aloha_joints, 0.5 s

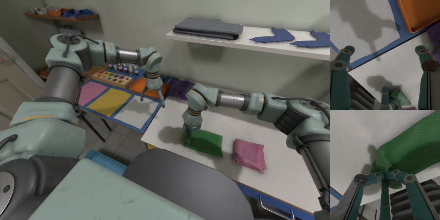R joints 86 9 -97 99 -126 100 30, 438 31 812, 0 0 -100, -87 -49 0, 5, tips 0 -9 145, 9 6 144, -11 7 147. L joints 106 41 -118 90 -103 87 18, 543 273 869, 0 0 -100, 100 -1 0, 142, tips 0 82 147, 71 -41 146, -71 -41 147. Torso joints 289. Base. Head 22 48. Camera 100 31 1322, 62 25 -75, 37 -93 0
[1.850, 0.720, -2.052, 1.570, -1.798, 1.523, 0.309, 1.00, 0.000, 0.082, 0.147, 0.071, -0.041, 0.146, -0.071, -0.041, 0.147, 1.502, 0.162, -1.686, 1.729, -2.206, 1.753, 0.522, 0.04, 0.000, -0.009, 0.145, 0.009, 0.006, 0.144, -0.011, 0.007, 0.147, 0.289, 0.000, 0.000, 0.000, 0.383, 0.837]

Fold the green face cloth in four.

[1.850, 0.720, -2.052, 1.570, -1.798, 1.523, 0.309, 1.00, 0.000, 0.082, 0.146, 0.071, -0.041, 0.146, -0.071, -0.041, 0.146, 1.505, 0.180, -1.680, 1.744, -2.201, 1.750, 0.515, 0.09, 0.000, 0.010, 0.134, -0.013, -0.008, 0.128, 0.016, -0.009, 0.126, 0.289, 0.000, 0.000, 0.000, 0.381, 0.838]
